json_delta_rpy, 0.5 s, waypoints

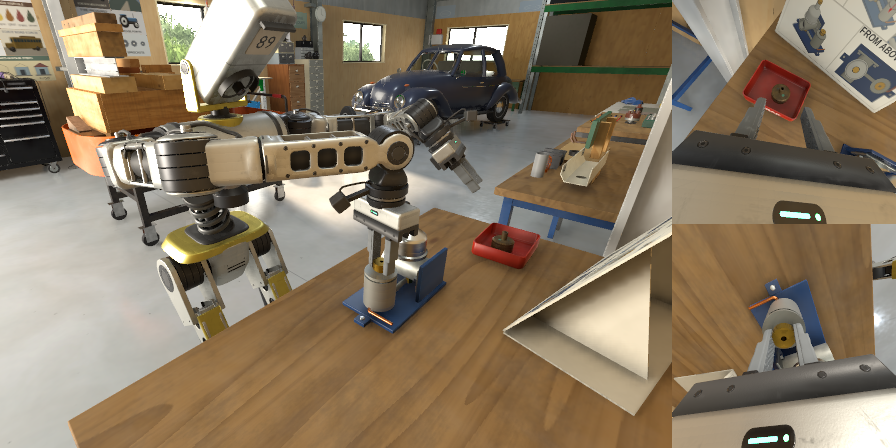R 513 3 983, 0 0 -100, -98 20 0, 27. L 527 364 1047, 68 20 -71, 29 -96 0, 50. Base. Camera 806 -445 1317, -60 67 -43, 74 67 0

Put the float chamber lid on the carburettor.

{"right": {"position": {"x": 0.6, "y": -0.6, "z": 0.0}, "rotation": {"roll": 0.0, "pitch": 0.0, "yaw": -0.1}, "grip": 0.34}, "left": {"position": {"x": 0.1, "y": -0.2, "z": -0.1}}}
